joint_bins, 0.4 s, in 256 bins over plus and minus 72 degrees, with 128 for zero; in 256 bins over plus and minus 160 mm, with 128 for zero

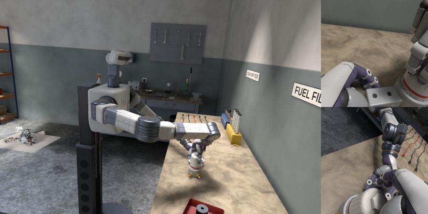R joints 90 35 -97 67 130 -77 -83, 593 -159 986, 0 -1 -100, -31 95 0, 62, tips 15 8 125, 24 85 126, 6 85 126, -10 40 66, -22 39 60. L joints 42 21 -59 92 33 -40 78, 596 -81 900, 0 -76 -64, -100 0 0, 28, tips 15 -25 124, 24 -67 125, 7 -68 125, -10 -43 56, -22 -41 51. Torso joints 716. Base. Camera 515 -1205 1531, -13 96 -26, 99 15 7

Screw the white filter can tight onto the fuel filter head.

129 100 123 94 118 81 54 166 128 128 128 128 128 128 128 128 128 128 128 128 128 128 128 128 128 128 128 128 127 128 34 128 128 128 128 128 128 128 128 128 128 128 128 128 128 128 126 128 128 128
